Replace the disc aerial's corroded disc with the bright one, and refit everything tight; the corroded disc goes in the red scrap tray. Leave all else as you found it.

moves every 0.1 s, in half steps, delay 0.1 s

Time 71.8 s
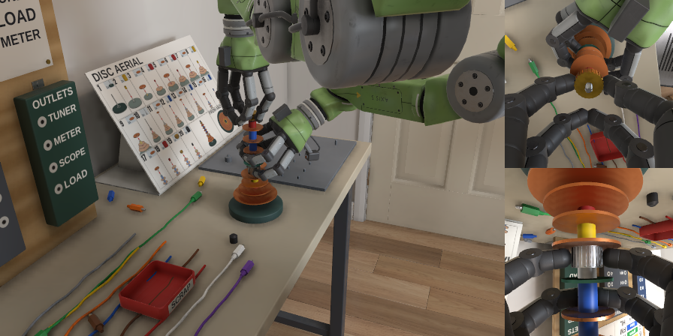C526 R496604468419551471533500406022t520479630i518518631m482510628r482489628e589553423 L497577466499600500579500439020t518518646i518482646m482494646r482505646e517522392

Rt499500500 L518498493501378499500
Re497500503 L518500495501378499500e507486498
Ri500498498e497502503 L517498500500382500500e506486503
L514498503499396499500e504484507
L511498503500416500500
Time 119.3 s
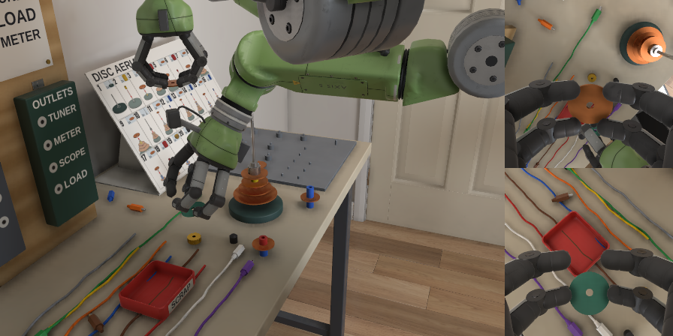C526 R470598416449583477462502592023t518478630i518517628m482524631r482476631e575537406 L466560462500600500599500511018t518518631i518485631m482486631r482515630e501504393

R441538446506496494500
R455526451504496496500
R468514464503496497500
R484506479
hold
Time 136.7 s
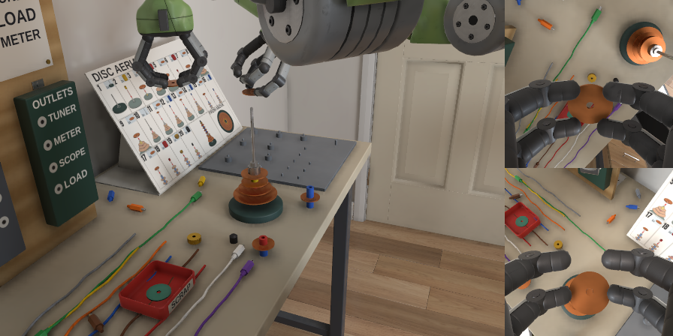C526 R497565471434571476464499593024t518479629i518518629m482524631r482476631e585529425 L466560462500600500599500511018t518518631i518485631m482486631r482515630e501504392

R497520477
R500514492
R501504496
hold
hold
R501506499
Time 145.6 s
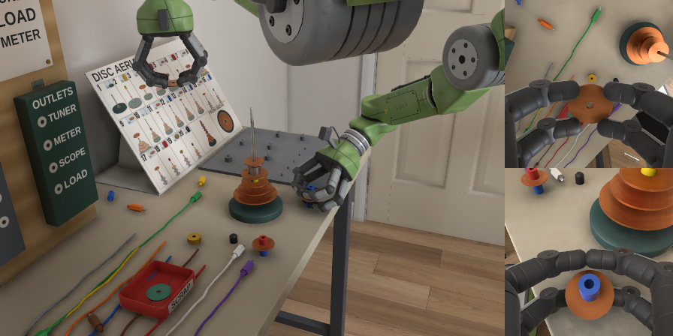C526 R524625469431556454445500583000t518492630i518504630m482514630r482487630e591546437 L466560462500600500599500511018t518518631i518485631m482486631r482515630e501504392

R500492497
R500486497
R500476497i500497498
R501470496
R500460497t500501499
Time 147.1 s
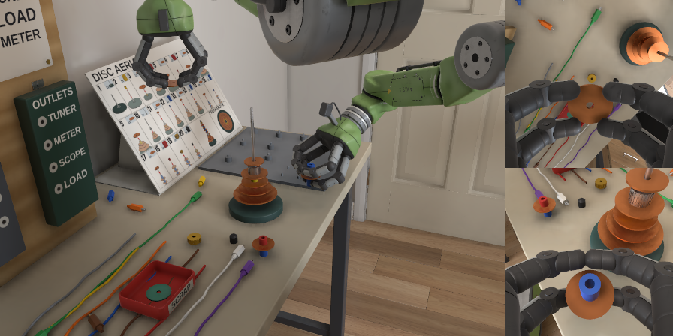C526 R524612469431556454445500583000t518491630i518504630m482514631r482487631e593544432 L466560462500600500599500511018t518518631i518485631m482486631r482515630e501504392

R500452497
R500428497
R500414497
R500406497t500501499
R500404497
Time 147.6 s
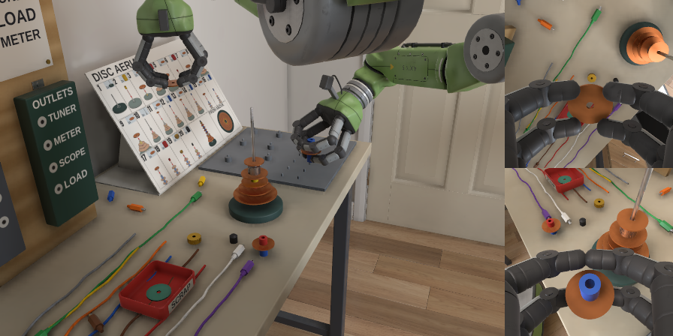C526 R524597469431557455445500584000t518491630i518504630m482514631r482487631e595541428 L466560462500600500599500511018t518518631i518485631m482486631r482515630e501504392

R500404497
R497404497
R489406497499500501500e497474500
R479410496499504501500
R457426495499508501500
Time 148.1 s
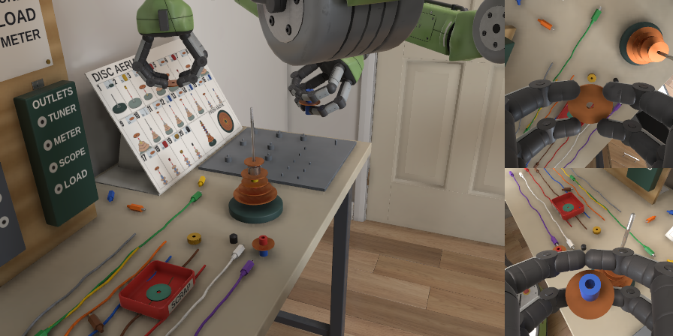C526 R522570469430556456447500585000t518491630i518504630m482514631r482487631e596532424 L466560462500600500599500511018t518518631i518485631m482486631r482515630e501504393

R435444495499510501500
R419472494500512500500
R411492494500516500500
R419506494501516501500
R432510495501514501500
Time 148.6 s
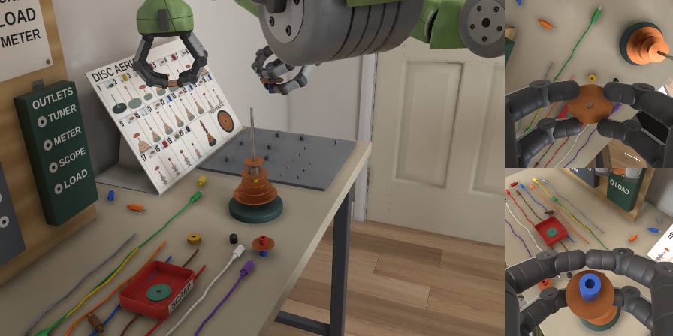C526 R502563468426556464456500590000t518491630i518504630m482514631r482487631e589531425 L466560462500600500599500511018t518518631i518485631m482486631r482515630e501504393

R457518495
R480522498501504501500
R496518499
hold
hold
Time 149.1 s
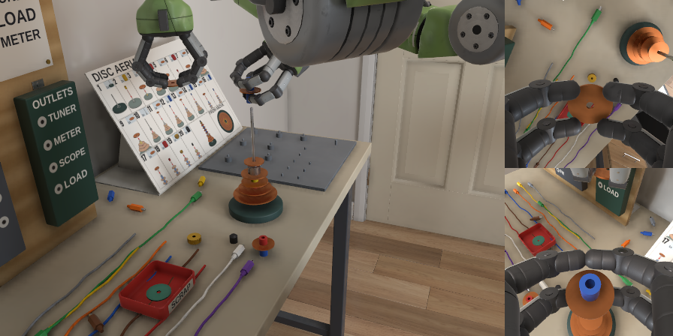C526 R496567468424556467460500592000t518491630i518504630m482514631r482487631e587533425 L466560462500600500599500511018t518518631i518485631m482486631r482515630e501504392

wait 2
R500506497
R501514496
R501518496
R501518499
R501522499
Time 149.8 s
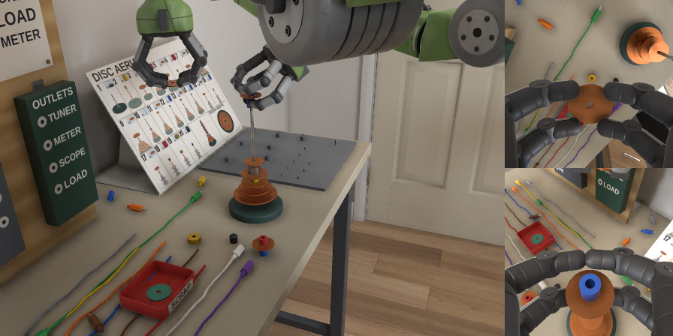C526 R496570468424556467460500592000t518491630i518504630m482514631r482487631e587534424 L466560462500600500599500511018t518518631i518485631m482486631r482515630e501504392

R501524499
R500524497
R500520497
R501514496
hold
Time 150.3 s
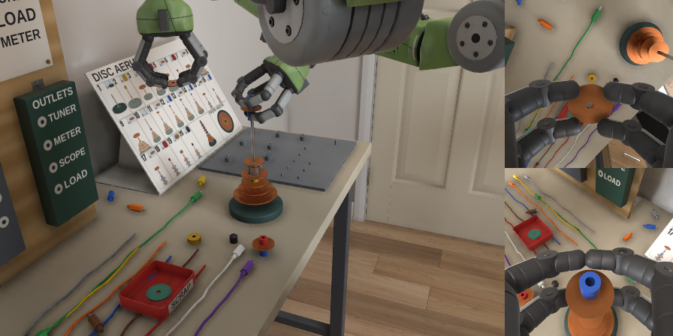C526 R496576468424556467460500592000t518491630i518504630m482513631r482487630e587536425 L466560462500600500599500511018t518518631i518485631m482486631r482515630e501504392

hold
hold
hold
R503494497
R503488497
R501494499
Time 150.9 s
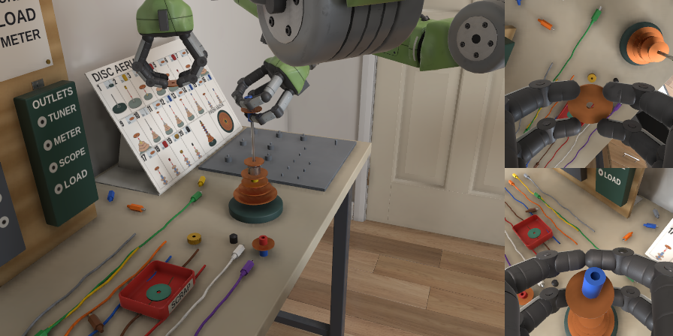C526 R496575468424556467460500592000t518491630i518504630m482514631r482487631e587535424 L466560462500600500599500511018t518518631i518485631m482486631r482515630e501504393

R501506499
hold
hold
hold
hold
R500508497
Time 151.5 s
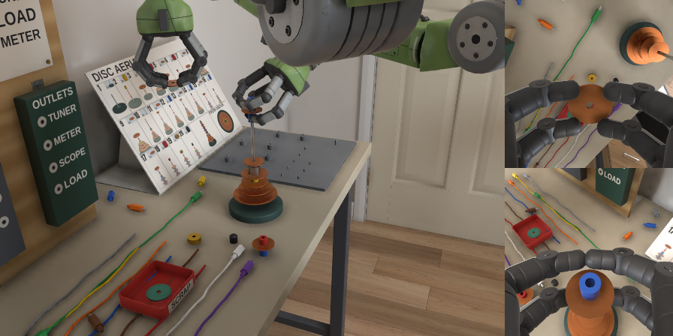C526 R496576468424556467460500592000t518491630i518504630m482514631r482487631e587536425 L466560462500600500599500511018t518518631i518485631m482486631r482515630e501504392

R500518497
R501522496
R501524496
R501522499
R501520499
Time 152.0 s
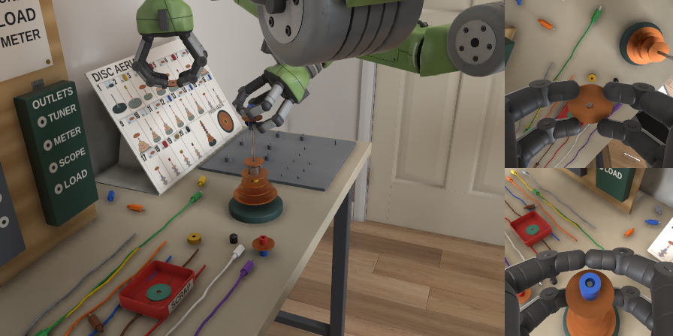C526 R496581468424556467460500592000t518491630i518504630m482514631r482487631e587537425 L466560462500600500599500511018t518518631i518485631m482486631r482515630e501504392

R501510499
hold
R500498497
hold
hold
R500490497
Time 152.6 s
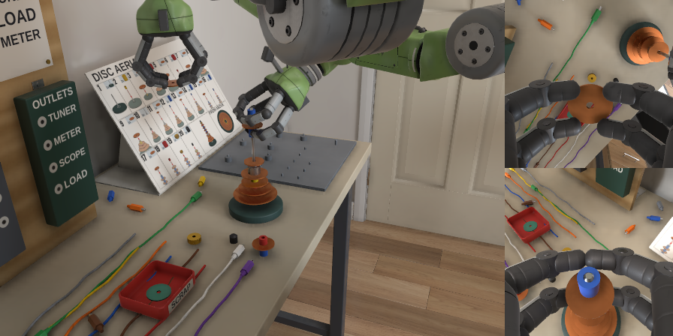C526 R496584468424556467460500592000t518491630i518504630m482514631r482487631e587538425 L466560462500600500599500511018t518518631i518485631m482486631r482515630e501504392

R500484497
R501484496
R501488496
hold
R501498499
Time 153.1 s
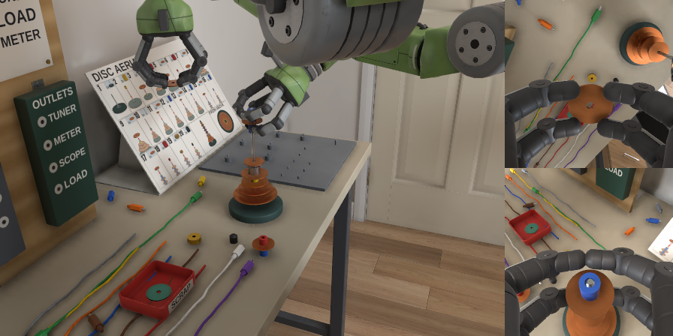C526 R496581468424556467460500592000t518491630i518504630m482514631r482487631e587537425 L466560462500600500599500511018t518518631i518485631m482486631r482515630e501504392

R501504499
R501508499
R500510497
R500510497
hold
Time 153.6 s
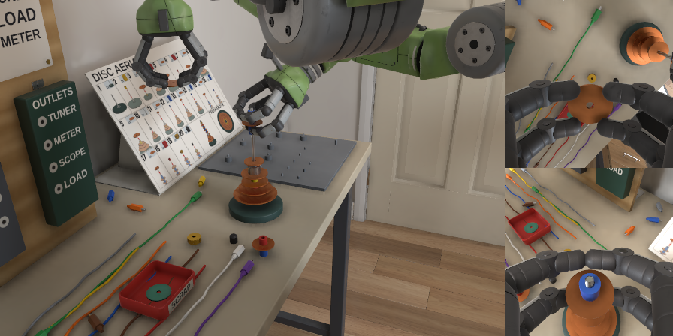C526 R496583468424556467460500592000t518491630i518504630m482514631r482487631e587538425 L466560462500600500599500511018t518518631i518485631m482486631r482515630e501504392

hold
Ri500497499
hold
R501502499
R501512499
R501524499
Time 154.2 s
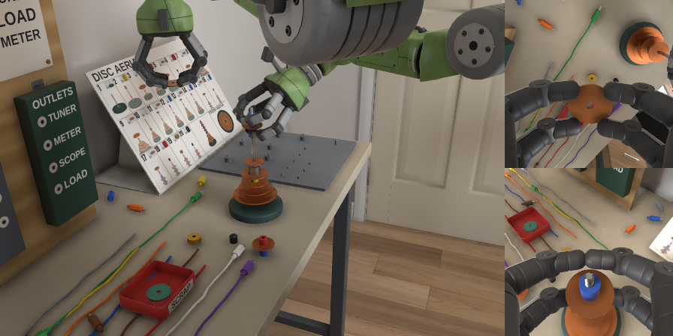C526 R496585468424556467460500592000t518491630i518504630m482514631r482487631e587538425 L466560462500600500599500511018t518518631i518485631m482486631r482515630e501504392

R500532497
R500536497
R500536497
R503532497
R503526497
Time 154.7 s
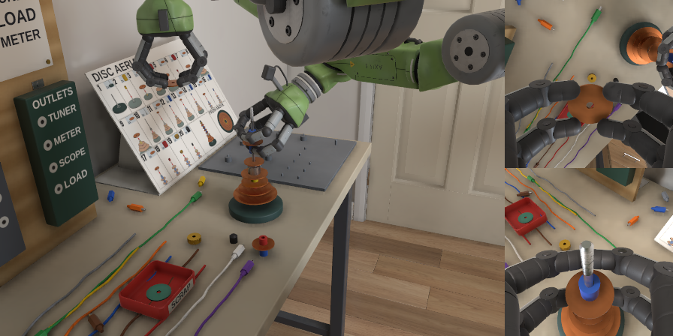C526 R496593468424556467460500592000t518491630i518504630m482514631r482487631e586540426 L466560462500600500599500511018t518518631i518485631m482486631r482515630e501504392

R501518499i500498498
R500510497t500497500i500504500m500500499r500500499
Rt500489501i500514501m500506500r500494500
Rt500485501i500520501m500510500r500490500
Rm500509500r500490500
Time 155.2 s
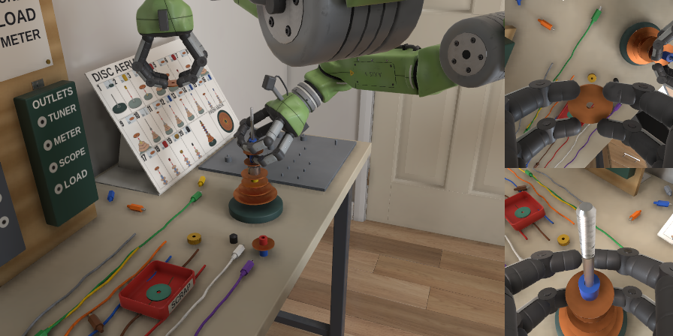C526 R496597468424556467460500592011t518485631i518511631m482516631r482485630e586541427 L466560462500600500599500511018t518518631i518485631m482486631r482515630e501504392

hold
hold
R501498499
Ri500500499
Rt500501500
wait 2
R516498504 L518504501e509508503
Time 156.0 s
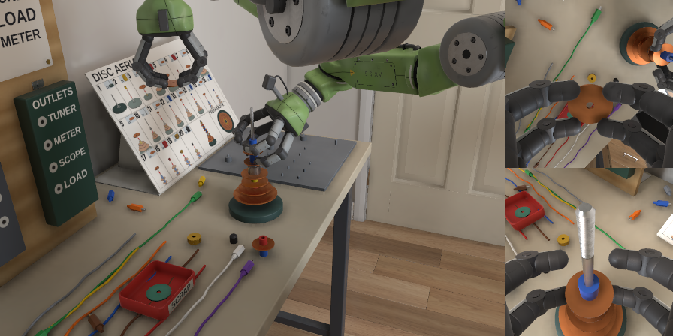C526 R496597468424556467460500592032t518476631i518524630m482524631r482476630e586541427 L466560462500600500599500511018t518518631i518485631m482486631r482515630e501504392

R534498511 L538510506e518520504
R546494516 L558514509e527522504
R548492513 L570516512e531520505
R551496499501494496500 L577518513e534518508
R555514475503488489500 L578520514
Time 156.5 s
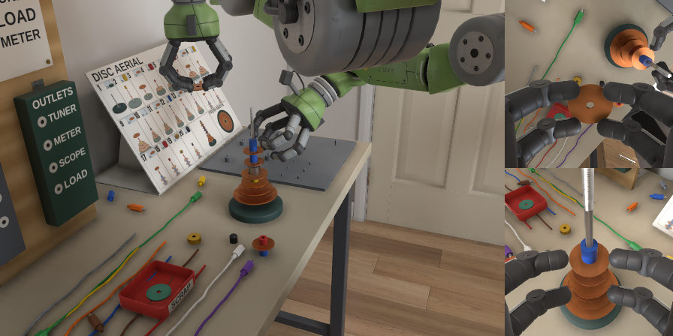C526 R507596471425557466459500591032t518476631i518524630m482524631r482476630e590541426 L481564465500600500599500511018t518518631i518485631m482486631r482515630e509510393

R549532450504480484500 L575520514
R544550426505474483500 L572520512
R538552412507470481500 L562516510
R532546406507472484500 L550518506
R510526401507482496500 L531522502
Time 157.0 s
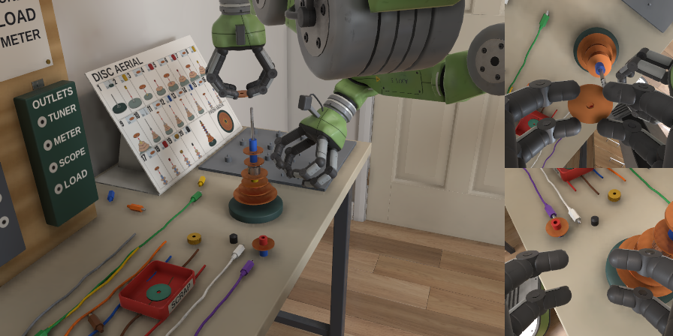C526 R519608452443568455440502580032t518476631i518524630m482524631r482476630e594543417 L498569469500600500599500511018t518518631i518485631m482486631r482515630e517512394

R484510401504494507500 L514522500
R463498420499516518500e534524433 L503512497
R457494444491534524500
R475504468486536520500
R496514487487530513500
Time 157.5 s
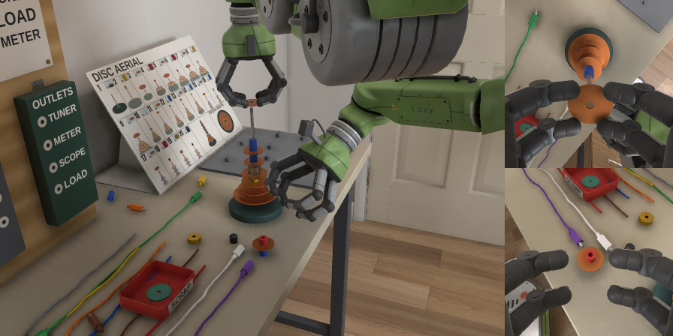C526 R512609435430561462450497587032t518476631i518524630m482524631r482476630e601547403 L500572469500600500599500511018t518518631i518485631m482486631r482515630e518514394

R503514497492518506500
R501506499497508503500
hold
hold
L500506497
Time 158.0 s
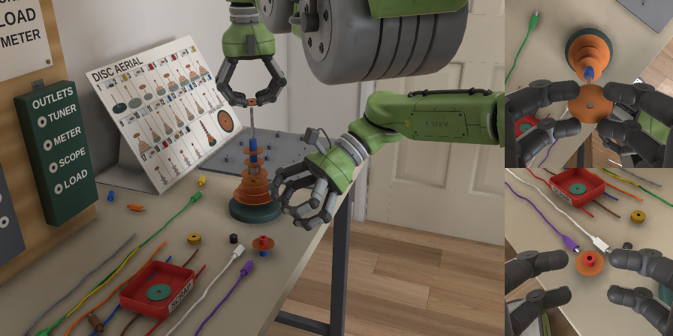C526 R512611435424556467460500592032t518476631i518524630m482524631r482476630e605549398 L500572470500600500599500511018t518518631i518485631m482486631r482515630e518514394

L499512499
L499518499
L499518496
L501522496
L500524497
